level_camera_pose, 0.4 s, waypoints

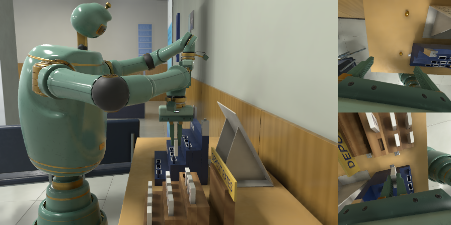R 24 271 991, 1 100 0, -100 1 -4, 11. L 94 119 1504, 0 100 0, -13 0 -99, 110. Base. Camera 441, 0 17 99, 100 -1 0
R506568498501600500400501496011 L523530626500600500487500401110 B500500500

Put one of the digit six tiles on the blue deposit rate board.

R494569537501600500400501496000
